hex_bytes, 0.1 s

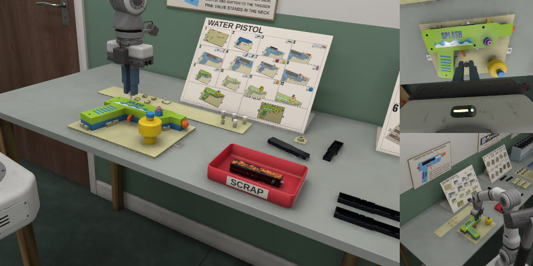R -160 292 825, 1 100 0, 88 0 -47, 12. Base. Camera 397, 3 44 90, 100 -8 0

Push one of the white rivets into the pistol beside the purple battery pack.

740720808800800800FEE800800800
